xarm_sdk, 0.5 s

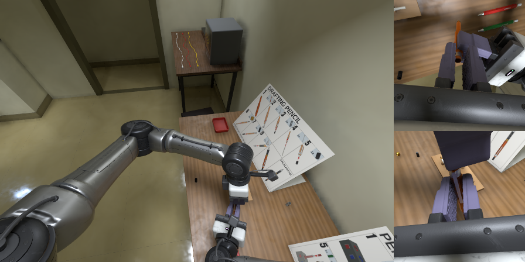R 415 57 139, 92 33 -23, 38 -89 24, 12. L 435 66 187, -12 -31 -94, -82 -51 27, 14. Base. Camera 216 51 751, 46 43 -78, 68 -74 0
right.set_servo_cartesian([415.3, 57.5, 138.7, 133.1, -70.5, 68.5])
right.set_gripper_position(113)
left.set_servo_cartesian([435.3, 65.7, 186.8, 163.9, -11.2, -55.0])
left.set_gripper_position(124)
base.move(0.0, 0.0, 0.0)

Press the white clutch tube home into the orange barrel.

right.set_servo_cartesian([415.3, 57.6, 138.8, 133.1, -70.5, 68.5])
right.set_gripper_position(0)
left.set_servo_cartesian([482.0, 103.2, 205.6, 170.4, -11.9, -72.6])
left.set_gripper_position(359)
base.move(-0.1, 0.0, 0.0)
